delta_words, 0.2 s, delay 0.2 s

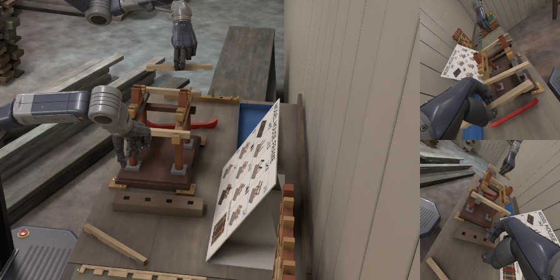R -180 804 1210, 0 100 0, 37 0 93, 27, tips 15 26 125, 24 68 125, 6 68 125, -10 40 66, -22 39 60. L -76 792 1747, 0 100 -1, -15 1 99, 9, tips 15 -33 124, 24 -57 125, 6 -58 124, -10 -42 57, -22 -41 51. Base. Camera 1026, 2 52 85, 100 -3 0

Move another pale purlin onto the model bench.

R right 23 up 14 away 96 ccw 8 open 1t500500500i500499500m500500500r500500500l501500499 L right 14 down 83 away 42 ccw 9 close 9t502485495i498508497m500506497r500499499l500499499 B500500500
